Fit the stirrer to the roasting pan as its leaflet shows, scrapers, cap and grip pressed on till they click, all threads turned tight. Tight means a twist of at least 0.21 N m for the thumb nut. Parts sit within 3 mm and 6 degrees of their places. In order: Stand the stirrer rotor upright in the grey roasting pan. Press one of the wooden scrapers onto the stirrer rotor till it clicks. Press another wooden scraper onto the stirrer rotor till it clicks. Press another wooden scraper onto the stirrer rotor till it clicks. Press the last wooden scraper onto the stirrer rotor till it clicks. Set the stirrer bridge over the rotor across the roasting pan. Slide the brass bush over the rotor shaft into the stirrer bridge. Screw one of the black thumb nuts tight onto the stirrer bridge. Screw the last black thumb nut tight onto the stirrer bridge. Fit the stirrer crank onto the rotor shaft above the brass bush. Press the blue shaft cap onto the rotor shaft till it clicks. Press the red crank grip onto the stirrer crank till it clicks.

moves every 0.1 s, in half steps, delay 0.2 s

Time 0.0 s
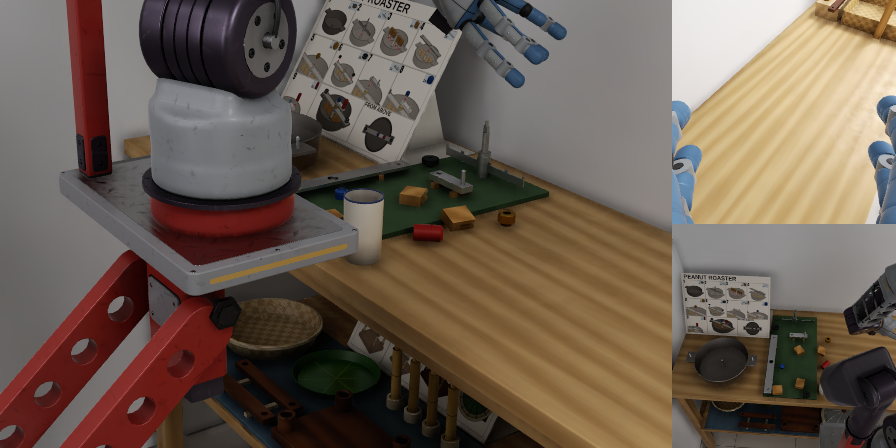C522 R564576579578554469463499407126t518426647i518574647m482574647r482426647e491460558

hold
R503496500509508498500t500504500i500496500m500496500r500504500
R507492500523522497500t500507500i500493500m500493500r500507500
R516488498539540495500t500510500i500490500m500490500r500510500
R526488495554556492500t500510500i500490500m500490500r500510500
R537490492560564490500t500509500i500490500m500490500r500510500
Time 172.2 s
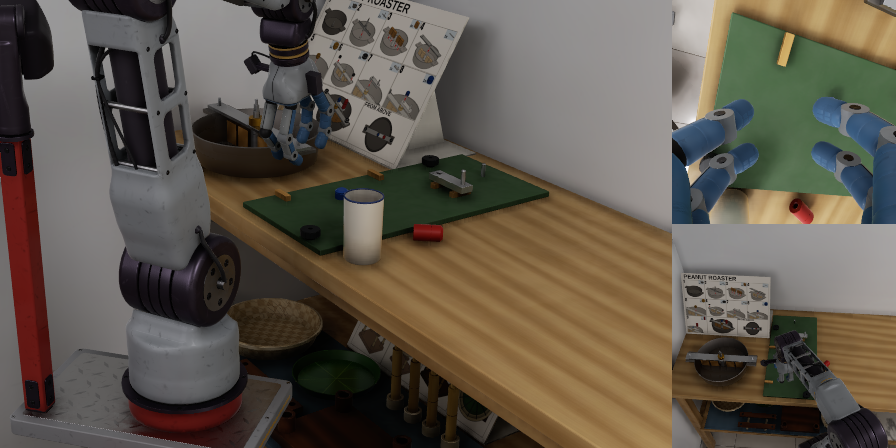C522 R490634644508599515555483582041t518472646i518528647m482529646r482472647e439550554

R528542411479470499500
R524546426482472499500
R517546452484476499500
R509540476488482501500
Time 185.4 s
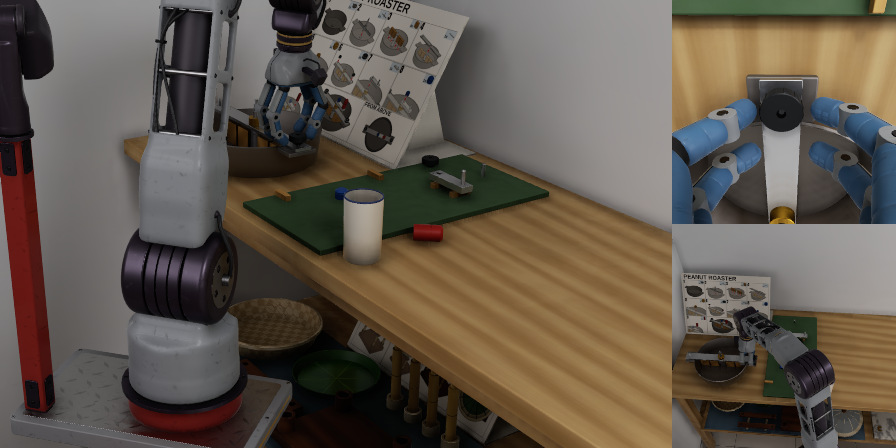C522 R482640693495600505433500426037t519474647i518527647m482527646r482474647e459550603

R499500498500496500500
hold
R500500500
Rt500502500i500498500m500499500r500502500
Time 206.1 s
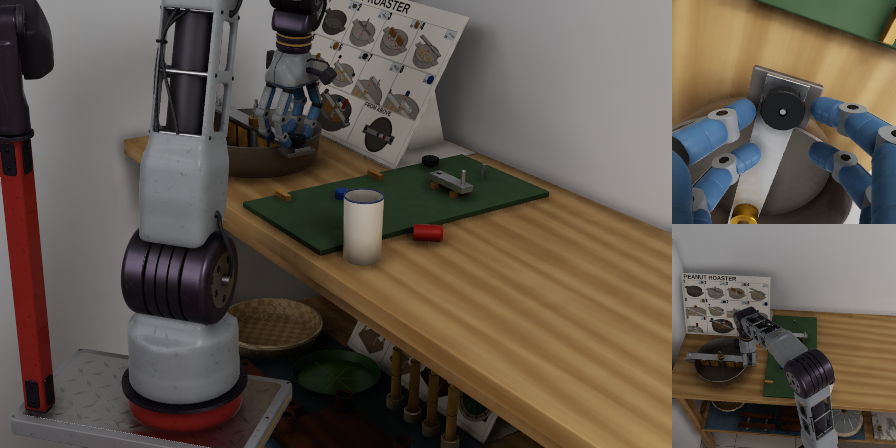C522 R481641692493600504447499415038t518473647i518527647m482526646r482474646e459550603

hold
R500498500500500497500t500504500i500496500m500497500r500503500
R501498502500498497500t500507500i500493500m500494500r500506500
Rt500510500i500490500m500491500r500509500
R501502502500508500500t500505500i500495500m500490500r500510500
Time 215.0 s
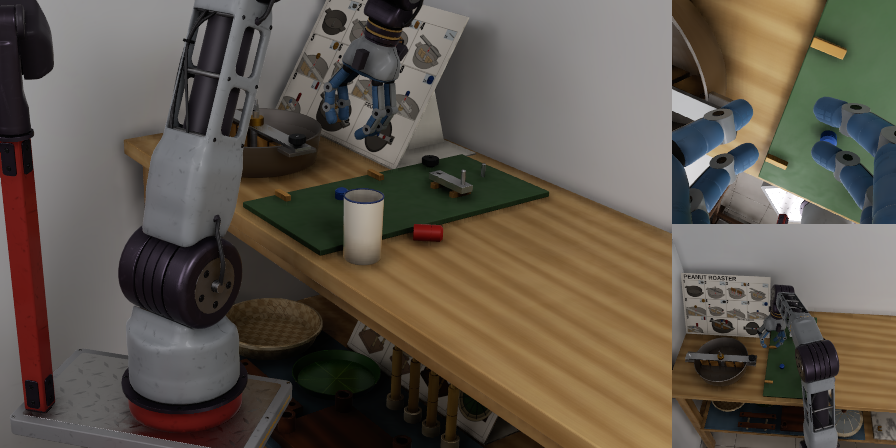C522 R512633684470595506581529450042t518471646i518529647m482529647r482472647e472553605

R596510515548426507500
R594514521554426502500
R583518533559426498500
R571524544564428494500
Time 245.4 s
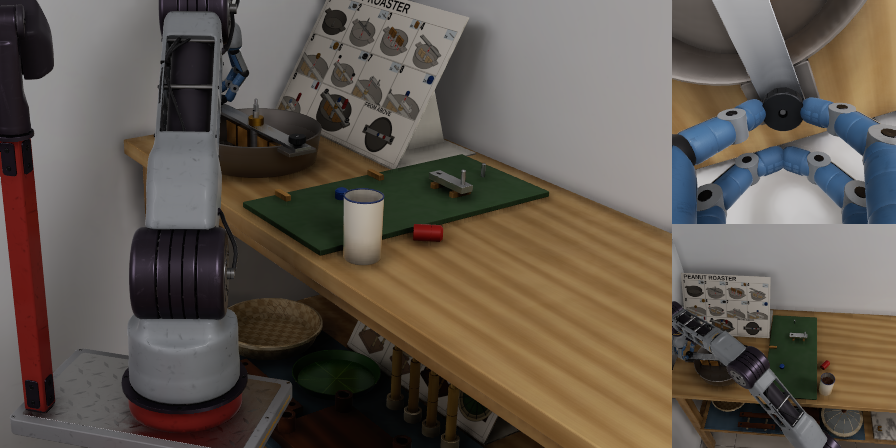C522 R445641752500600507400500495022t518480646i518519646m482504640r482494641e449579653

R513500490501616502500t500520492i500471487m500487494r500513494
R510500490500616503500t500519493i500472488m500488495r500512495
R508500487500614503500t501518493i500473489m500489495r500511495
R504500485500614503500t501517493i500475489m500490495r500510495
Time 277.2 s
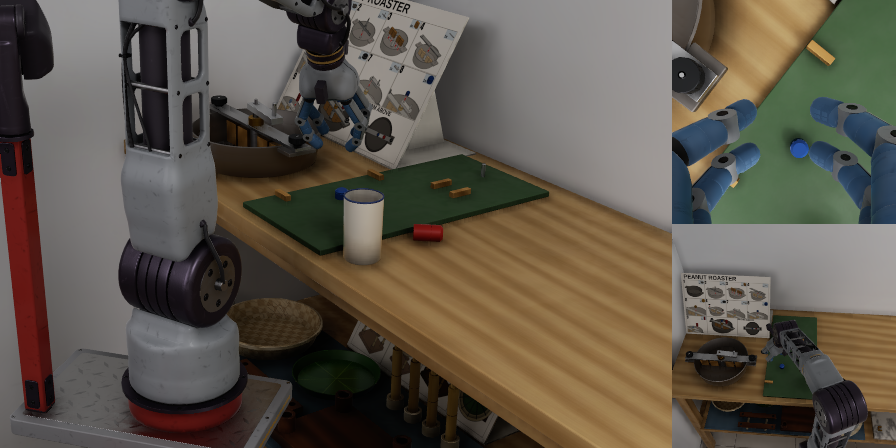C522 R504637671512593535595499469036t518474646i518526647m482527647r482473647e450547574

R504528495503508498500
hold
R500500500500500500500
hold
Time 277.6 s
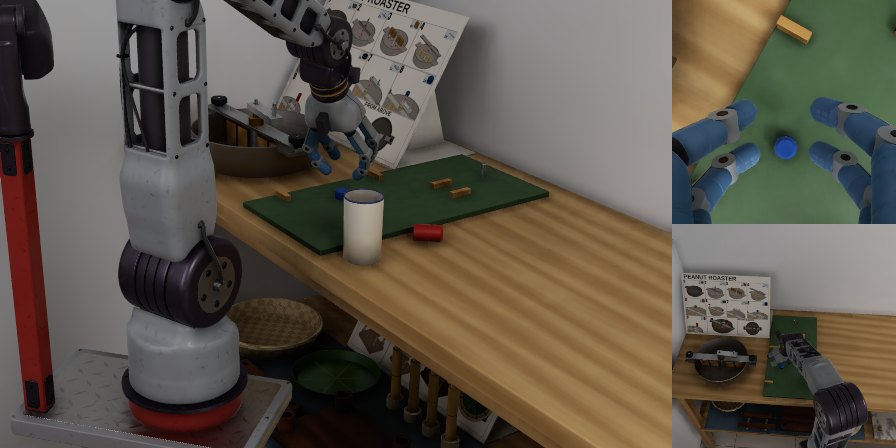C522 R506645668517591537591500458036t518474646i518526647m482527647r482473647e449547573

hold
R499512498t500501500i500499500m500499500r500501500
R499526498t500503500i500494499m500494499r500506499
R500532497t500501500i500499500m500499500r500501500
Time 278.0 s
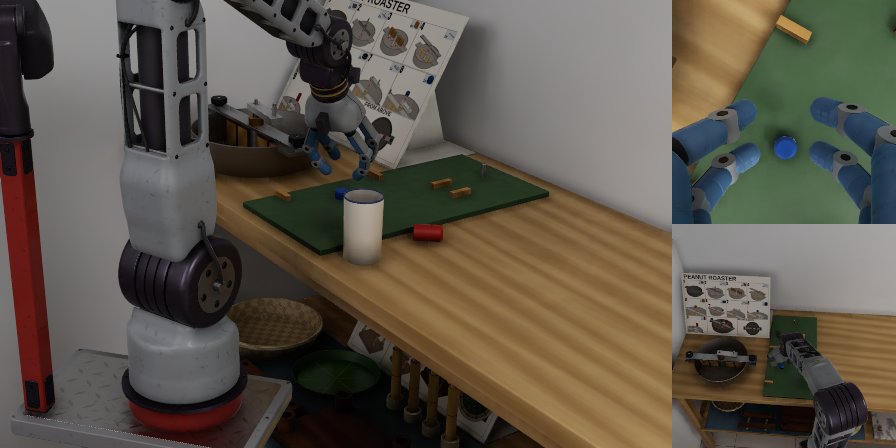C522 R506646668517591537591500458036t518474646i518526647m482527647r482473647e449547573

R500530497
R500524500t500499500
R500518500
R500510500i500501500
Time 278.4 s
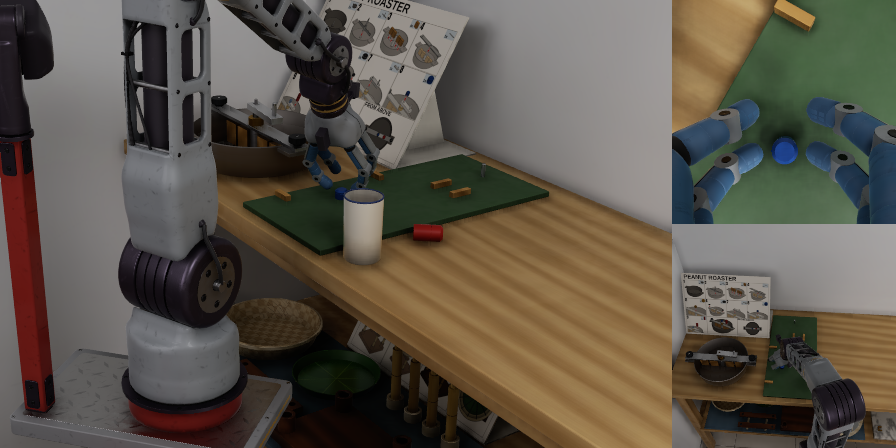C522 R506652667517591537591500458033t518475646i518524647m482525647r482475647e450547575

hold
hold
R500498500
hold
hold
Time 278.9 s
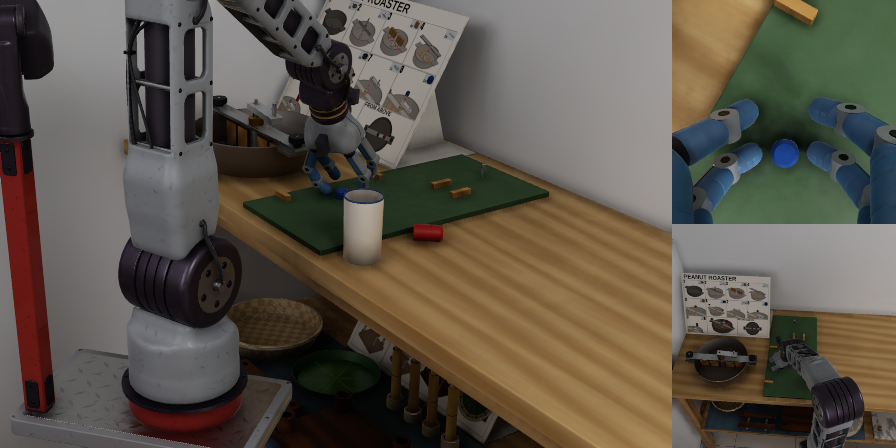C522 R506654667517591537591500458034t518475646i518525647m482525647r482475647e451547576

hold
Rm500489500r500510500
Rm500482494r500518494
Rm500482494r500518494
Rm500482493r500518493
Rm500483492r500517492
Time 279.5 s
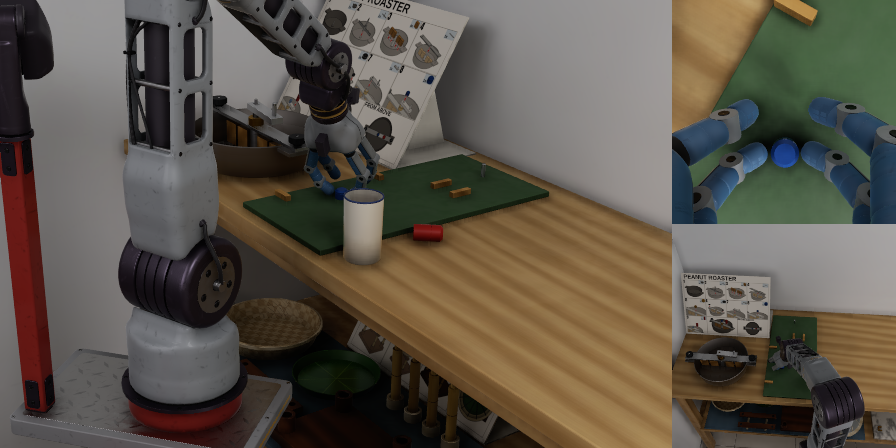C522 R506654667517591537591500458034t518475646i518525647m482517646r482482646e451547576

hold
hold
Rm500483493r500517493
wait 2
R500488500
R498472504
R488440514500496500500
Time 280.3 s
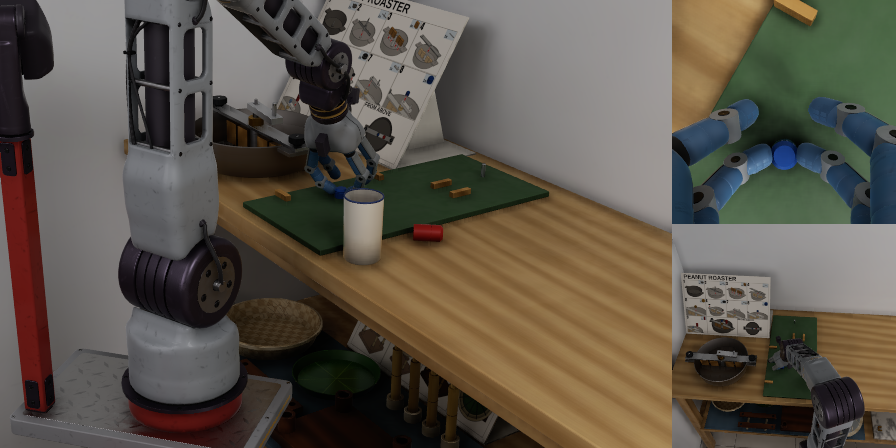C522 R506653667517591537591500458034t518475646i518525647m482516645r482484644e451547576

R476412528498492501500
R463408548498490501500
R451422565500488500500
R441436575500486500500
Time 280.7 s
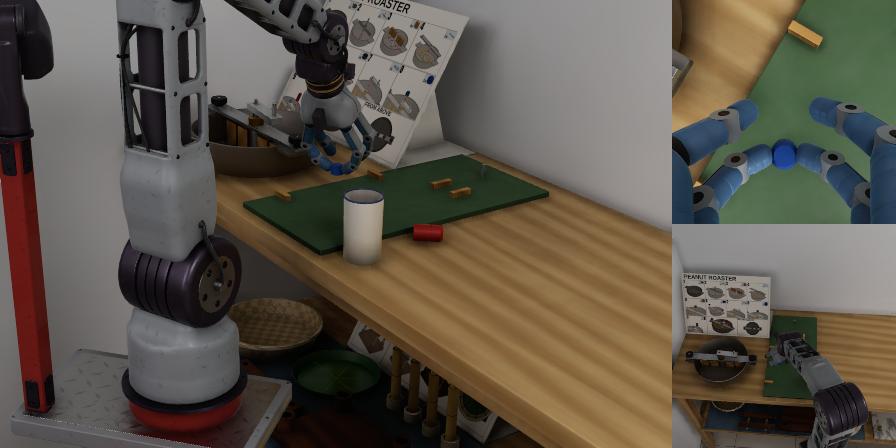C522 R503638672515591537592500462034t518475646i518526647m482516645r482484644e449547572

R438446580500486500500
R434458585500486500500
R434466588501484502500
R431474590501484502500
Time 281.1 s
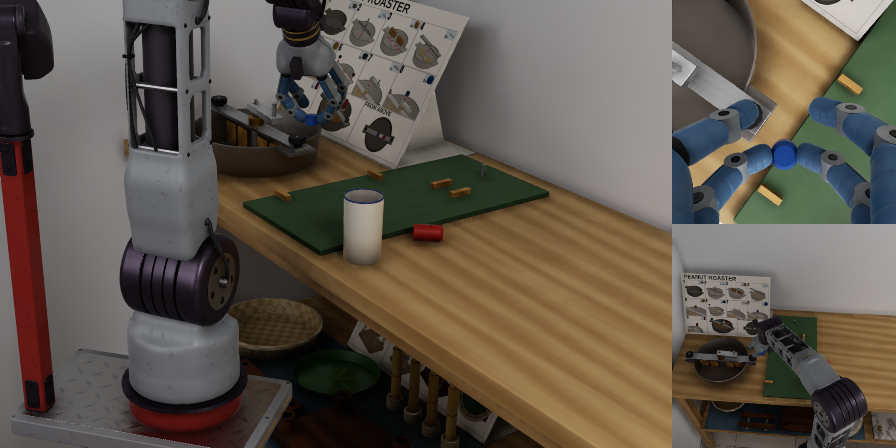C522 R491626686513592538595499470034t518475646i518526647m482516645r482484644e451547576

R431480588501484502500
R434490582501486502500
R443498574501486502500
R458510554501486502500
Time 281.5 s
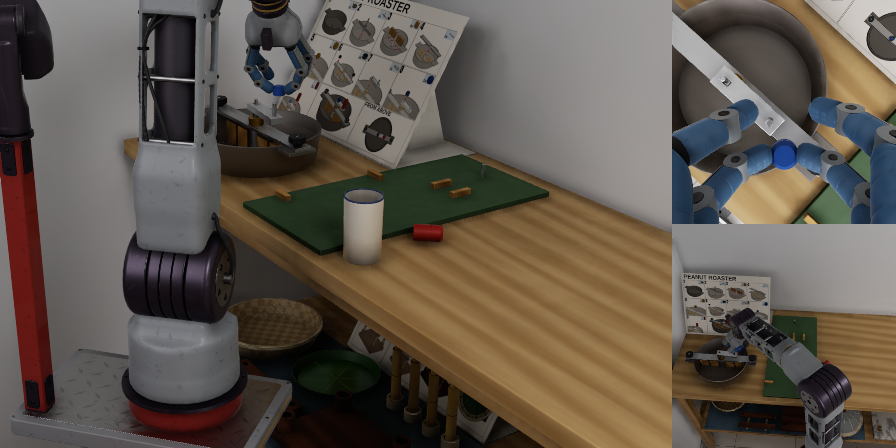C522 R476620705508592539598499481034t518475646i518526647m482516645r482484644e454547589

R474518535501490502500
R488512517502494499500
R495504506
R500500500501500502500
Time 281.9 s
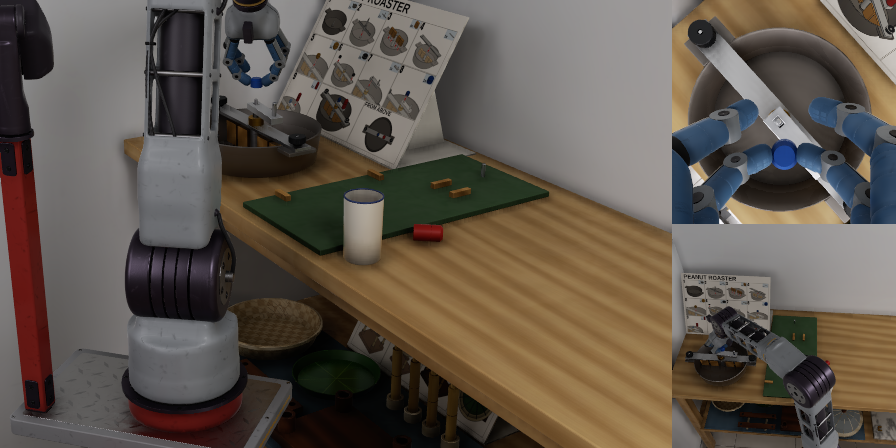C522 R466622718504592539600500490034t518475646i518526647m482516645r482484644e454549600

hold
hold
R499510516503500498500
R500522530506500498500
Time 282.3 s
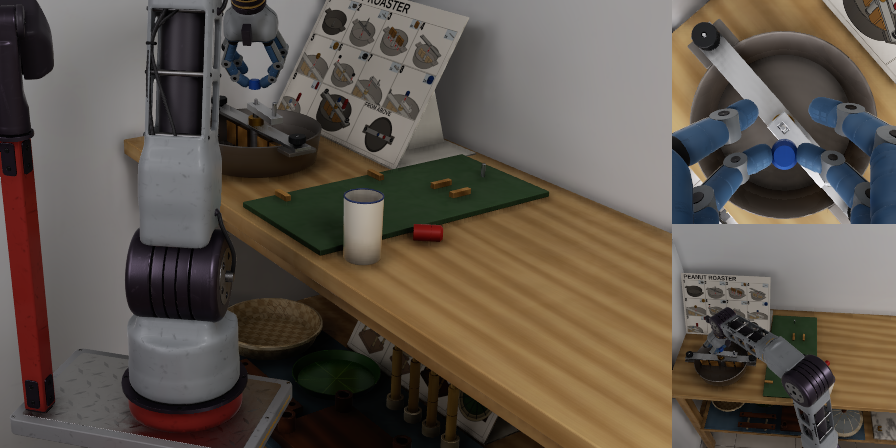C522 R466622718503592540600500491034t518475646i518526647m482516645r482484644e454549600

R500524523
R500518507
R500516500
R500516500
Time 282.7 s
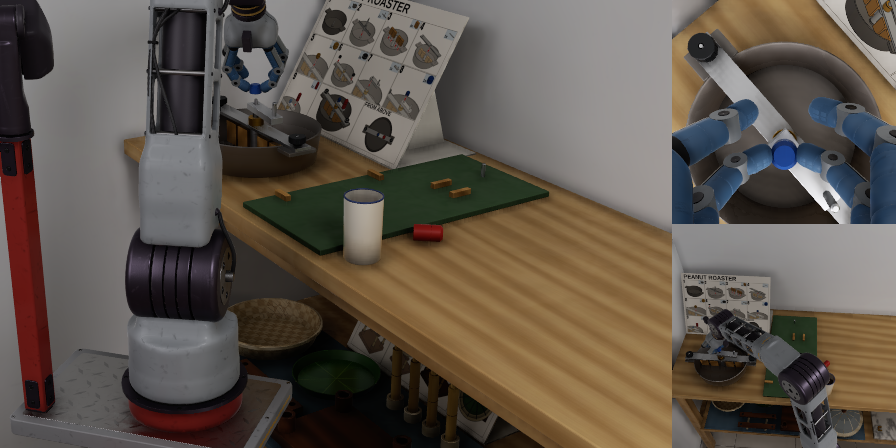C522 R466626723504591542600500491034t518475646i518526647m482516645r482484644e454550603

R500512500
R500510500
R500506500
hold
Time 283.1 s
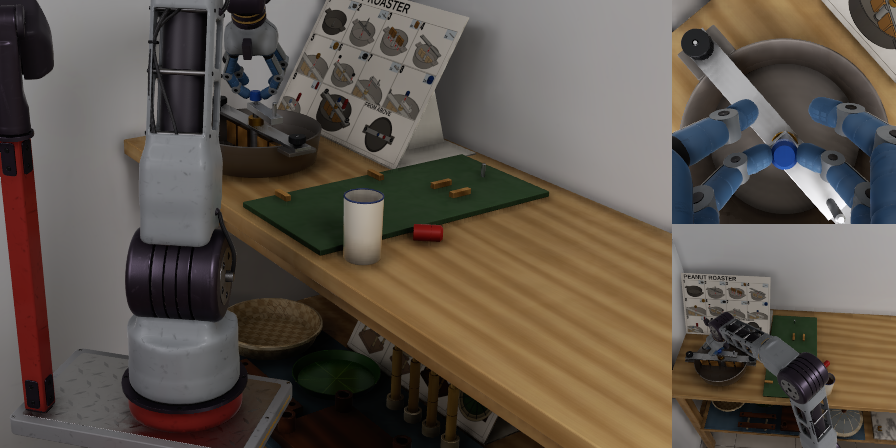C522 R466629723504590543600500491034t518475646i518526647m482516645r482484644e454550604

hold
Rm500503499r500496500
Rm500509499r500490499
Rm500508498r500491498
Rm500510499r500490499
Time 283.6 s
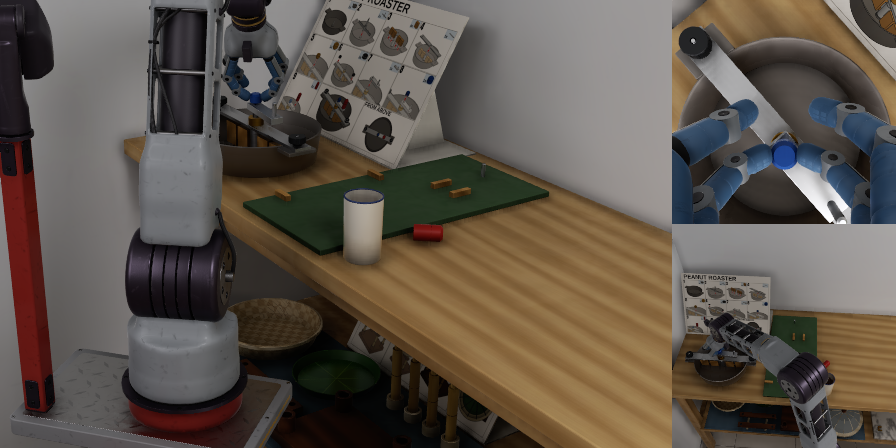C522 R466630723504590542600500491034t518475646i518526647m482517644r482482645e454550604

Rm500507502r500495502
Rm500503503r500499503
Rm500500503
hold
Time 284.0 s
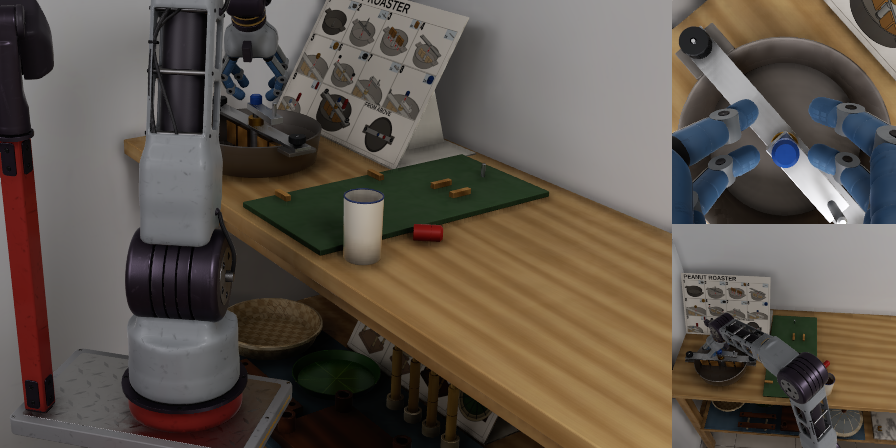C522 R466630723504590543600500491034t518475646i518526647m482527644r482472644e454550604

Rm500498501r500501501
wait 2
R500486500t500503500i500496500m500497500r500503500
R500472500t500504500i500495500m500495500r500505500
R500472497t500504500i500495500m500495500r500505500
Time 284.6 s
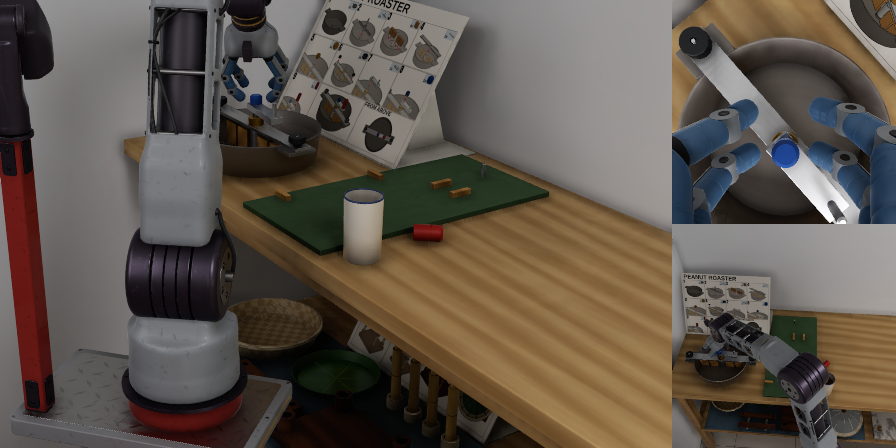C522 R466630723504590542600500491034t518475646i518525647m482526647r482474647e454550604

R500480497t500504500i500495500m500495500r500505500
R500486497t500504500i500495500m500495500r500505500
R500492500t500504500i500495500m500495500r500505500
R500496500t500504500i500495500m500495500r500505500
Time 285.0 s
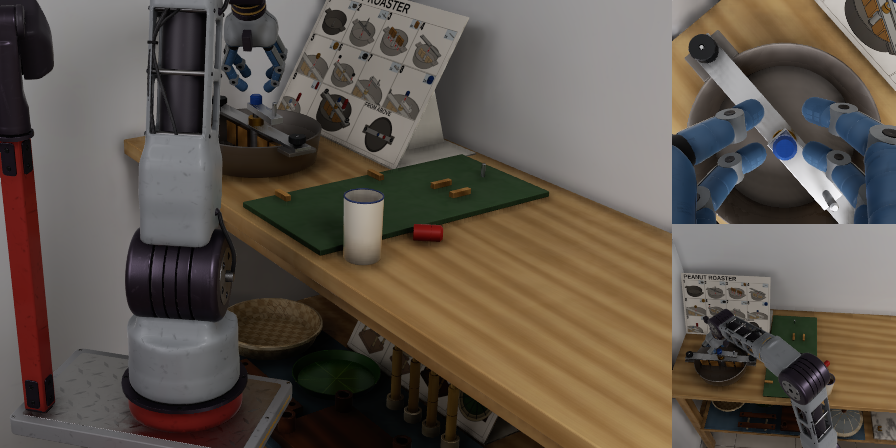C522 R466625722504590542600500491024t518479646i518520647m482521647r482479647e454550603

R500498500t500504500i500495500m500495500r500505500
Rt500504500i500495500m500495500r500505500
Rt500504501i500495500m500495500r500505500
R500502500t500504501i500495500m500495500r500505500
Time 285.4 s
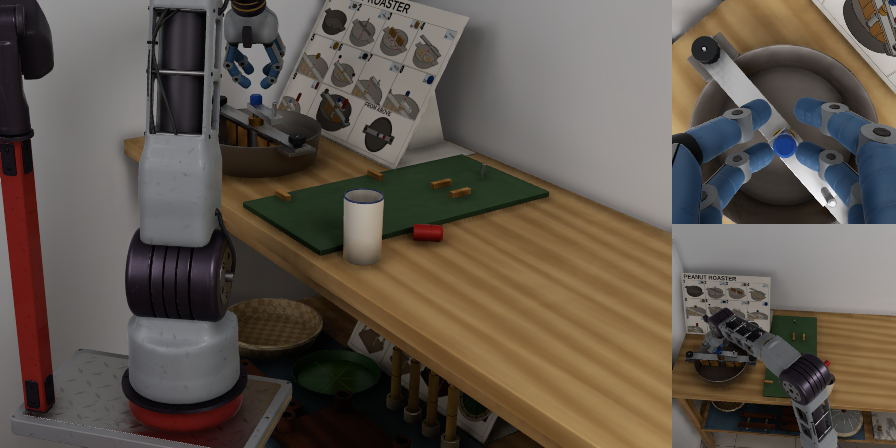C522 R466623722504590543600500491012t518485646i518514647m482515647r482485647e454550602

R500506500t500505500i500495500m500494500r500505500
R500506500t500506500i500495500m500494500r500505500
R500506500t500506500i500495500m500494500r500505500
R500510500t500504498i500493497m500493497r500507497
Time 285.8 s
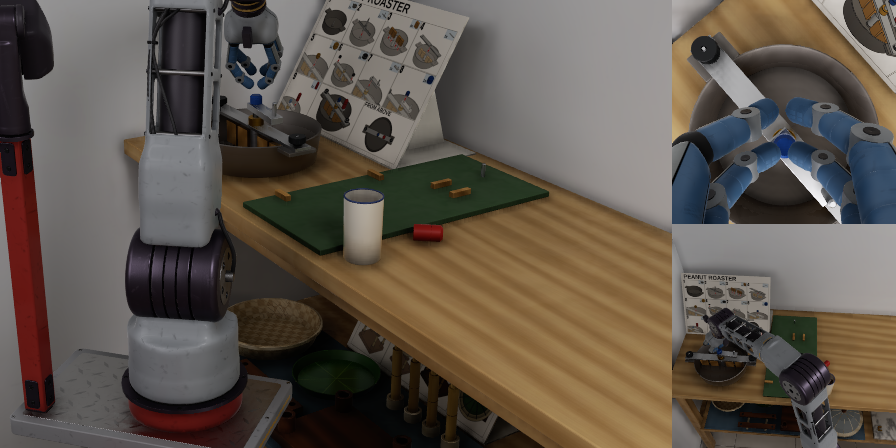C522 R466624722504590542600500491003t518490647i518509647m482510647r482490647e454550602

R500514500t500515492i500477488m500478488r500522488
R500514500t500510495i500484493m500485493r500515493
R501512502t500504499i500494498m500494498r500506498
R501512502m500495498r500505498
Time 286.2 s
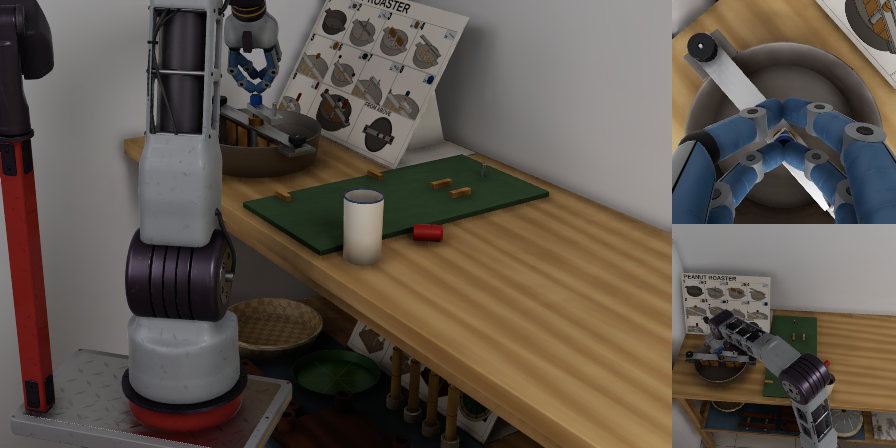C522 R466626722504590543600500491000t518494646i518505646m482505646r482494646e454550603

R500516503t500504498m500496498
R500516503i500495497r500505498
Rt500504498r500504499
R501510502m500496499r500504499
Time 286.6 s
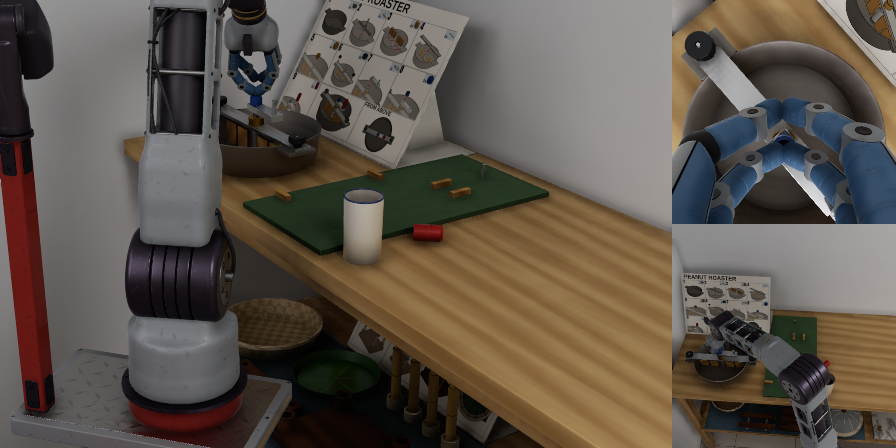C522 R466627722504590543600500491000t518493647i518505647m482505646r482494646e454550603

R500504500t500503498
R500500500i500495498m500497499r500503499
R500494500
R500488500
R500486500
R500490500
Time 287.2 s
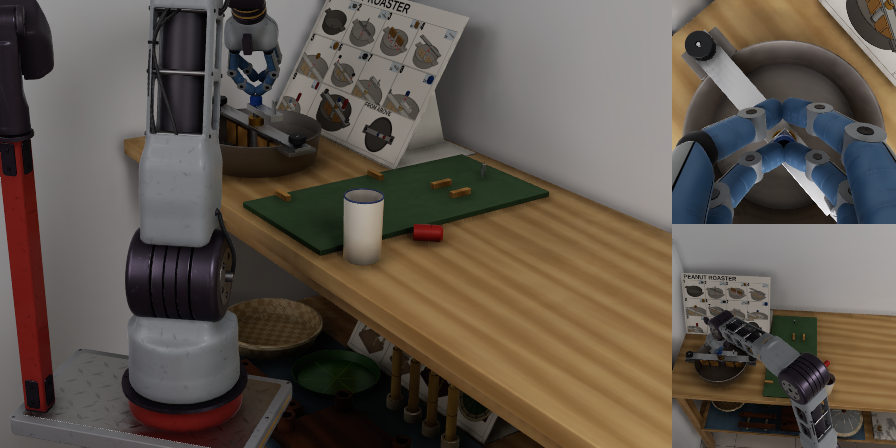C522 R466626722504590542600500491000t518493646i518506646m482506646r482493646e454550603

hold
hold
hold
R507490492492492496500t500500499i500498499m500499499r500501499
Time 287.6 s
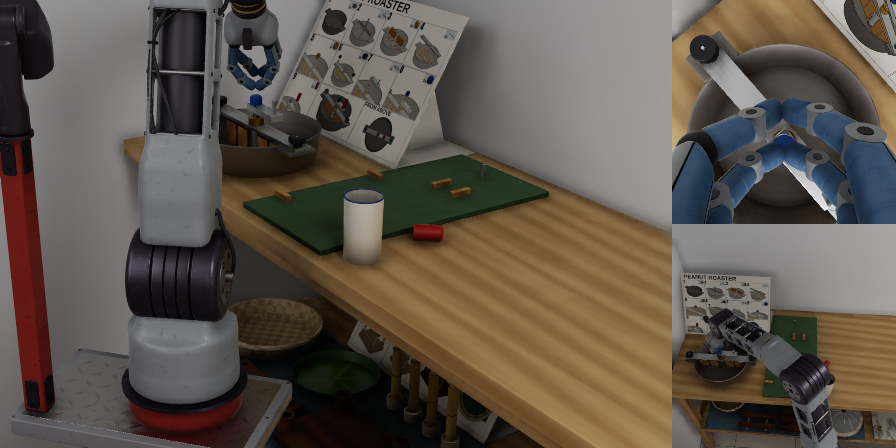C522 R466624722504590542600500491000t518493646i518506646m482506646r482493646e454550603

R515480481481482492500t500491500i500509500m500510500r500491500
R538480451470470493500t500481501i500521501m500521501r500480501
R562486423462458496500t500480501i500523501m500523501r500478501
R575490408463454501500m500516500
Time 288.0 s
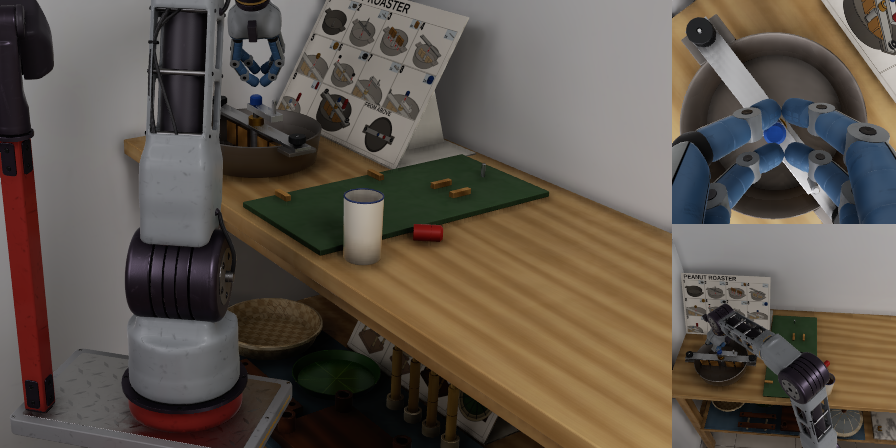C522 R468622719504594534600495501005t518488646i518509646m482510646r482489646e454550603

R577498404468456507500m500507500r500493500
R576502402472458513500i500502500
R576506402477458520500t500500499m500499500
R576510402483460523500m500499500r500501500
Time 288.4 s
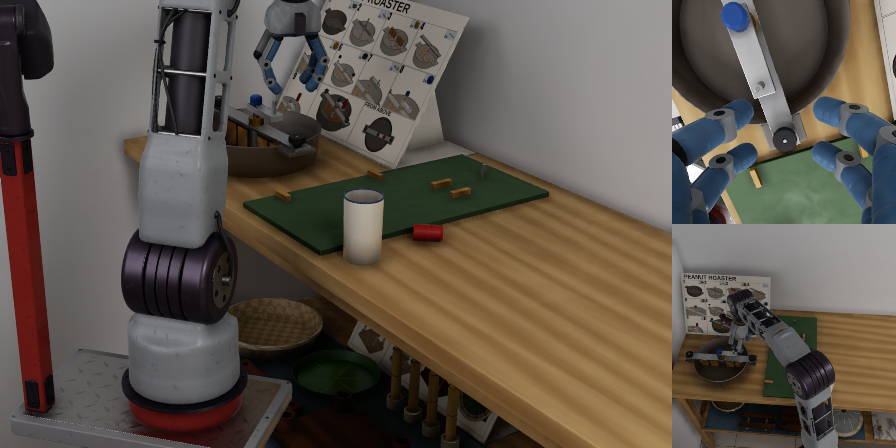C522 R486620695492599508593505538042t518471647i518529647m482529647r482471647e460550601

R576514402487460525500t500501500
R576516402493460528500
R578520401499462531500i500499500m500499500r500501500
R578522401504464535500t500501500i500499499
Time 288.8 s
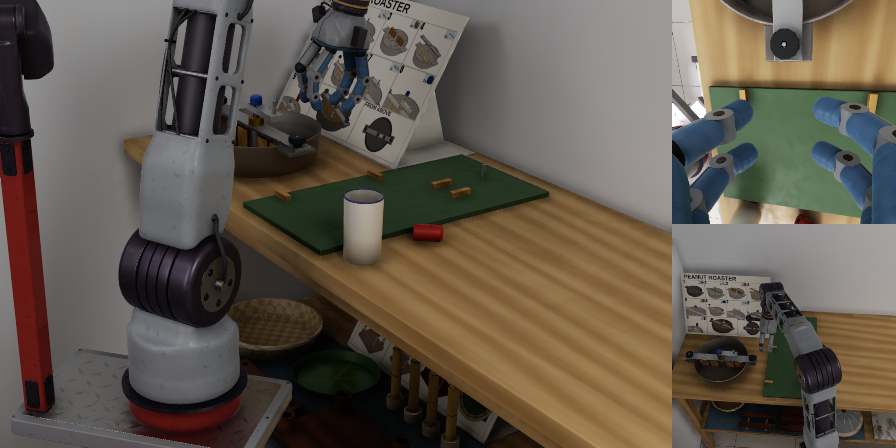C522 R502622674472596494574525562041t518472647i518529647m482529647r482471647e467550599

R576526402511464537500
R576528402516464538500
R575534403522466539500
R573540404529468538500
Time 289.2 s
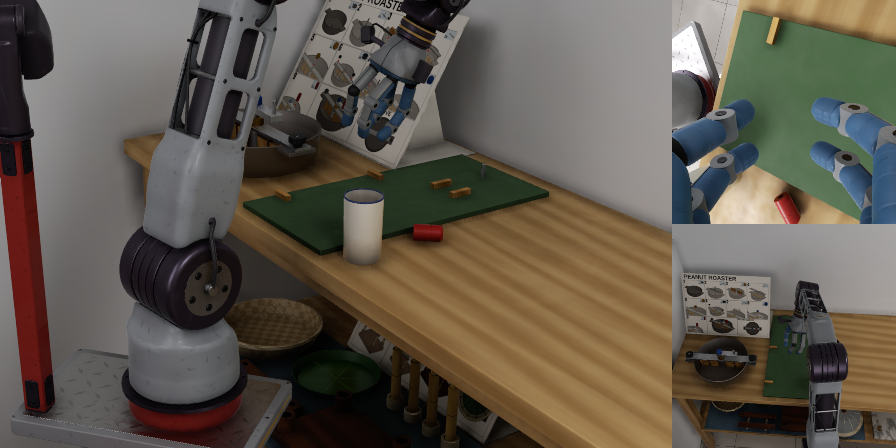C522 R518627653449585492546535582039t518472647i518528646m482528647r482472647e479553599

R570546407536470538500
R563554417542474536500
R552560433543478533500
R533556457535484523500
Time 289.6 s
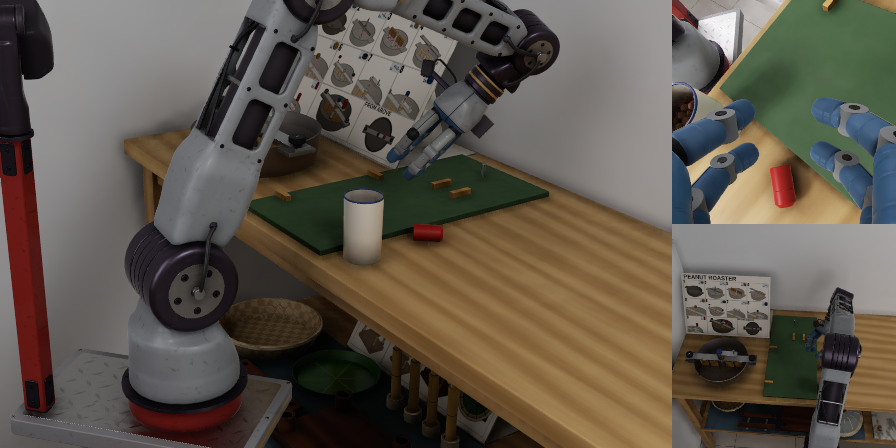C522 R533636633427569500518519596039t518472647i518528646m482528647r482472647e497559597

R516548478526490515500
R506526491515494506500
hold
R500500500500500500500
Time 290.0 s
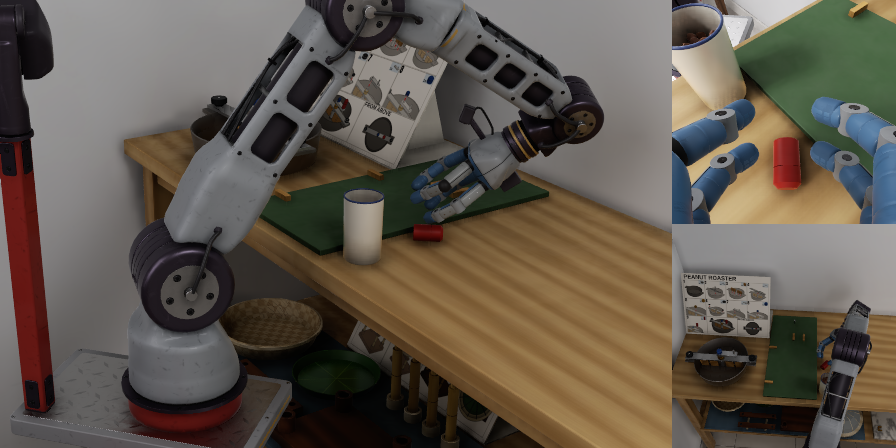C522 R537645627418557507509501600039t518472647i518528646m482528647r482472647e508565595

hold
R500502500
R500514503
R501528504
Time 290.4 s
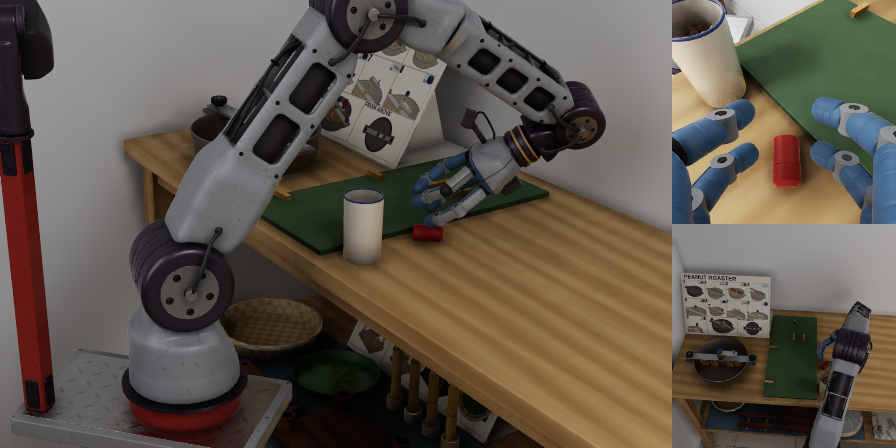C522 R537646627418557507509500600039t518472647i518528646m482528647r482472647e509566595

R501534504498502501500
R501530502
R500524500
R500518500
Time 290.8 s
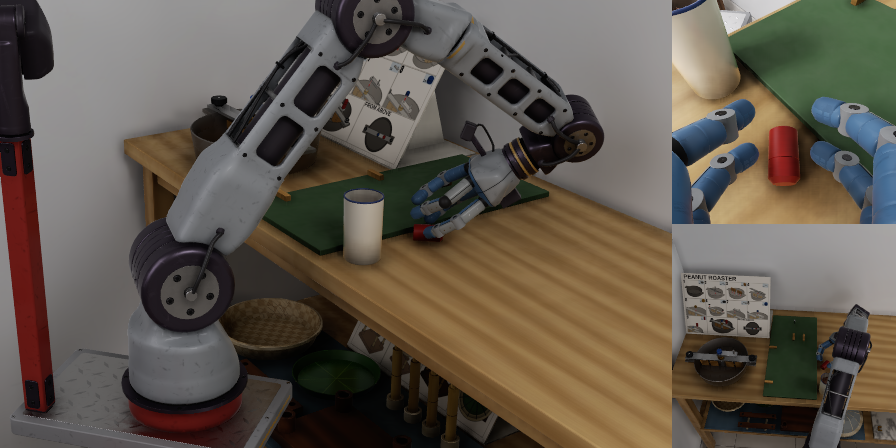C522 R537651628418557507509501600039t518472647i518528646m482528647r482472647e511567596

R500510500
hold
hold
Rm500492500r500508500
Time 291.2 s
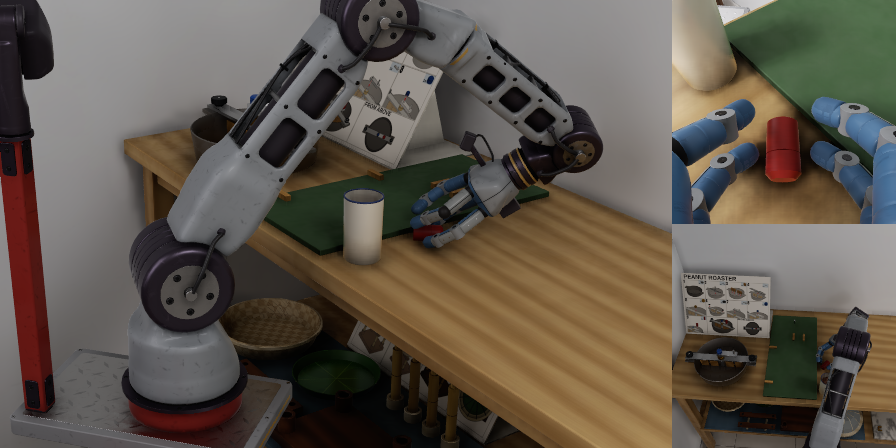C522 R537655628418557507509501600039t518472647i518528646m482528647r482472647e513568597

Rm500485497r500516497
Rm500482494r500518494
Rm500482493r500518493
Rm500483493r500517493
Rm500483493r500517493
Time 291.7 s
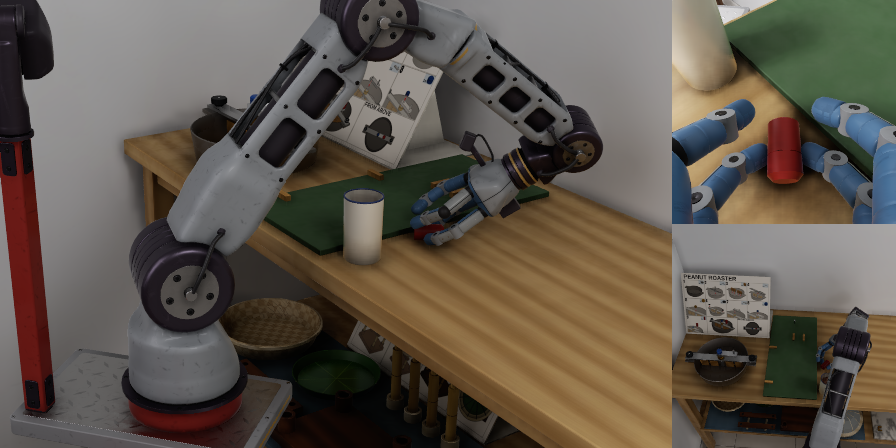C522 R537655628418557507510501600039t518472647i518528646m482518645r482482645e512568597

hold
hold
Rr500517493
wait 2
R500490500
R498474501503498498500
R487442512512488486500
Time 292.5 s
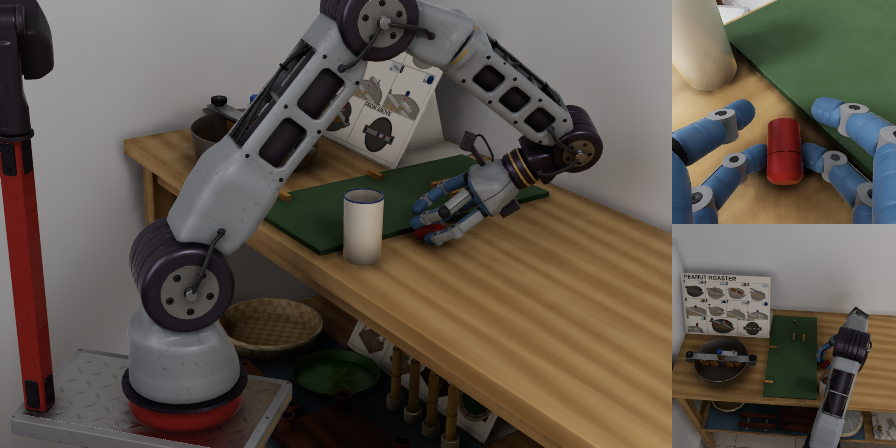C522 R537654628418557507510501600039t518472647i518528646m482517645r482483645e512568597

R472416529521476474500
R456412548527468467500
R444426562529466465500
R438438570531466464500
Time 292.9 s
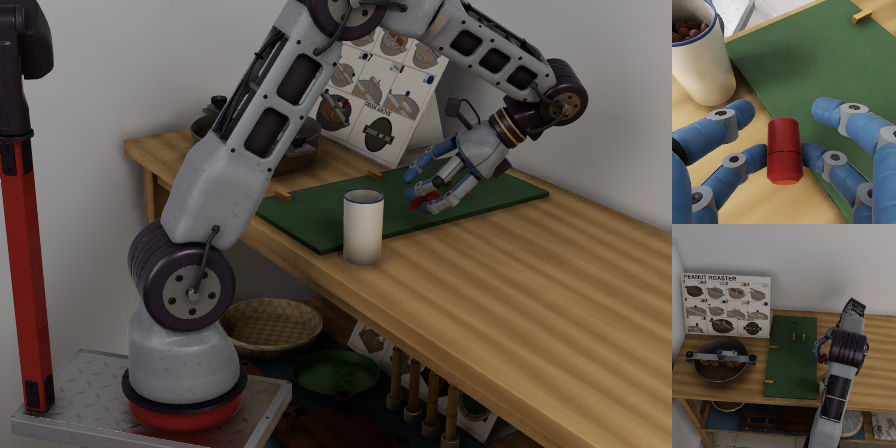C522 R532639634428569504493486599039t518472647i518528646m482517645r482483645e497559596

R434448575531468464500
R431456578531468464500
R429460579529468465500
R428466580529468465500
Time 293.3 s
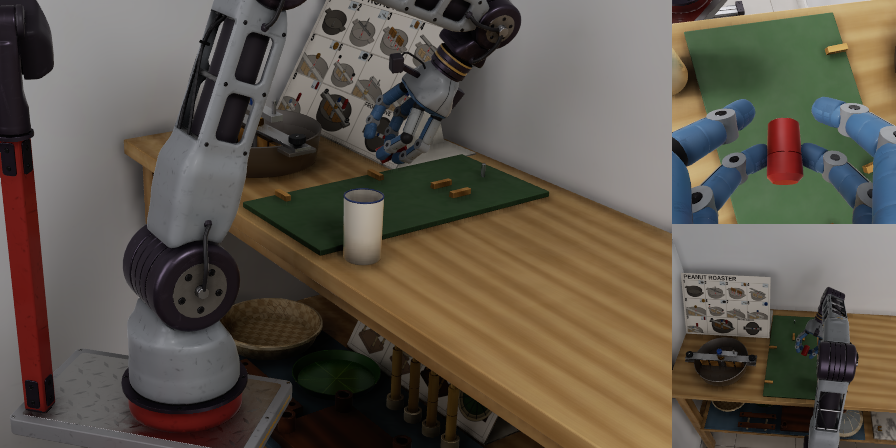C522 R520629648445584505466472590039t518472647i518528646m482517645r482483645e480552594

R426470581531468464500
R426474581531468464500
R427480583532468466500
R427484583533466465500
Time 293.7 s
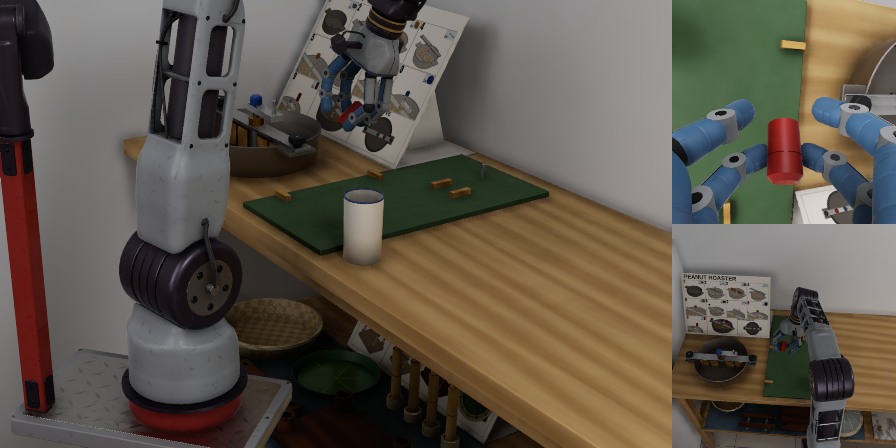C522 R504622666467593514437467571039t518472647i518528646m482517645r482483645e463548588

R426486581532466463500
R426490581534466462500
R428496580535464461500
R433504574535464461500
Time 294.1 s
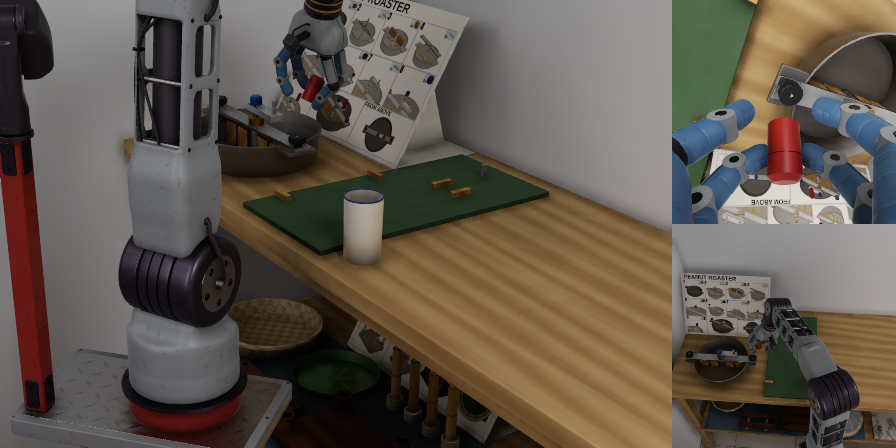C522 R487618686490594533412476540039t518472647i518528646m482517645r482483645e453547580

R443510564532466463500
R463516541525472471500
R480516520519480478500
R493510508512490489500
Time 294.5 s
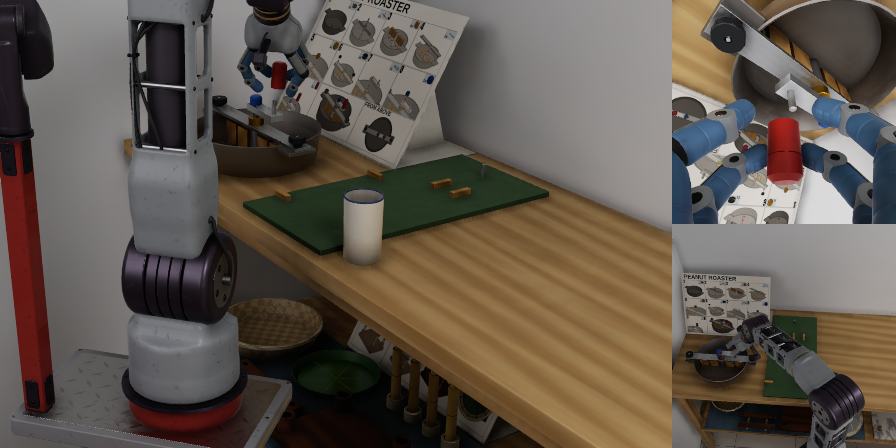C522 R475620700503585553401496513039t518472647i518528646m482517645r482483645e451547576

hold
hold
R501502502
R501504502
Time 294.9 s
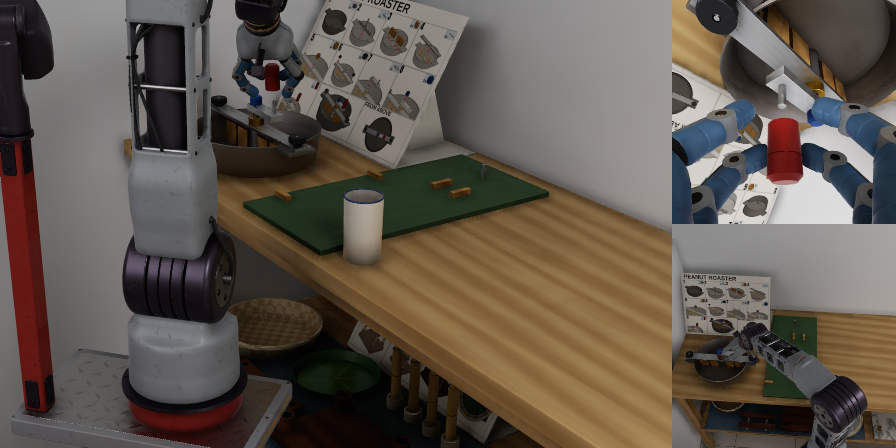C522 R474621701505582558400500508039t518472647i518528646m482517645r482483645e451547575

R504514505501500504500
R504524509500500507500
R503526508
R501520502501500502500
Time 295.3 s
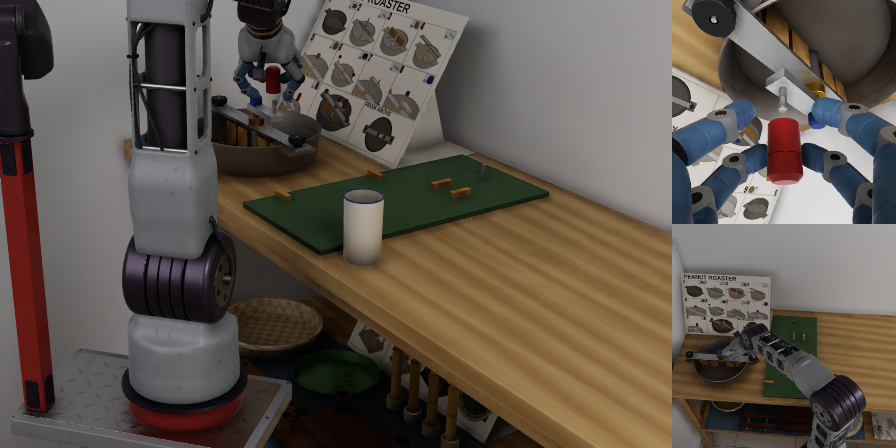C522 R474624702503582558400497509039t518472647i518528646m482517645r482483645e451547577

R500516500
R500516500
R500516500
R500518500
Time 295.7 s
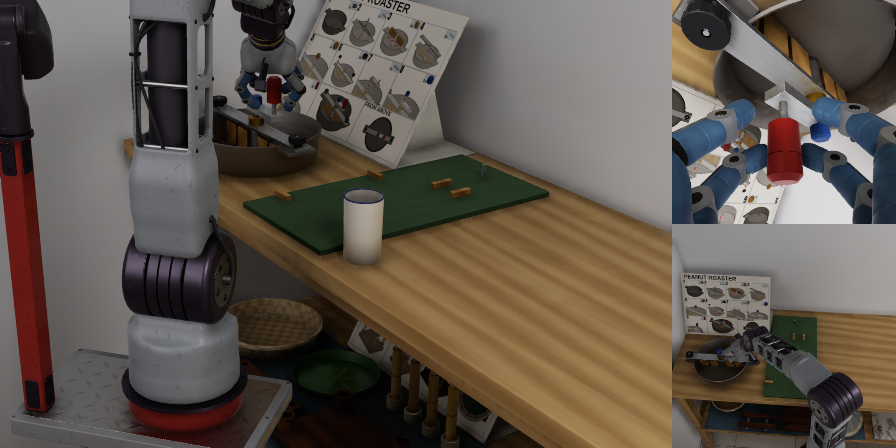C522 R474628702502581558400496509039t518472647i518528646m482517645r482483645e452547578

R500516500
R500512500
R500506500
hold
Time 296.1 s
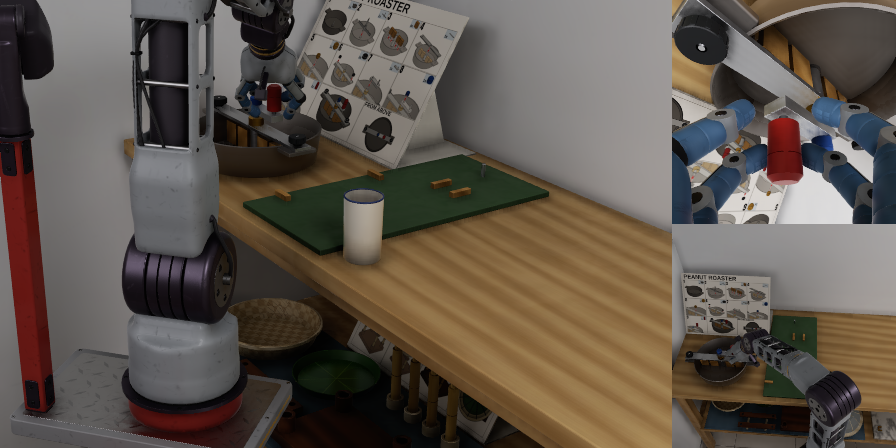C522 R474631702502581558400496508039t518472647i518528646m482517645r482483645e452547580

hold
Rm500505499r500496499
Rm500510499r500490499
Rm500509498r500491498
Rm500512500r500488500
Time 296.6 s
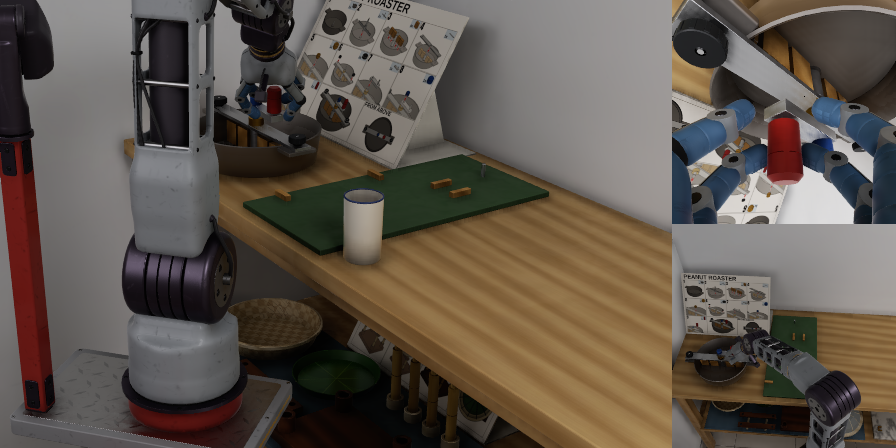C522 R474632703502581558400496508039t518472647i518528646m482521644r482480644e452547580

Rm500506502r500494502
Rm500502503r500498503
Rm500498502
Rm500497501r500502501
